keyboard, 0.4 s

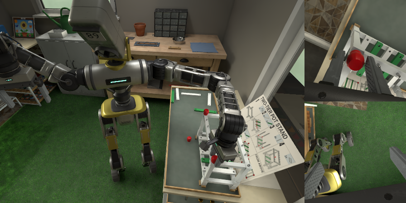R -445 370 432, 0 100 0, -97 0 -22, 110. L 247 590 330, 1 100 0, -12 0 99, 35. Base. Camera 844, -1 66 76, 100 1 0

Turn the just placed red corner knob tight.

L> e47 x35
